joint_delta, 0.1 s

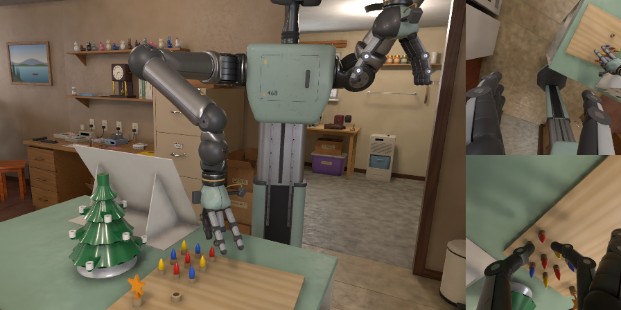R joints 93 36 -122 102 -58 -5 118, 505 -204 79, 4 1 -100, 81 59 4, 27, tips 0 -23 145, 23 102 129, 0 21 146, -23 101 131. L joints 151 24 -133 98 -74 51 -120, 511 196 501, 0 0 -100, 0 -100 0, 126, tips 0 76 145, 23 -74 147, 0 -74 147, -23 -74 147. Torso joints 878. Base. Camera 1304 -83 471, -98 -9 -20, -9 100 2

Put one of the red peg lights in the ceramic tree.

R493500499496505496496497t500503500i500500500m500498500r500502498 B500500500
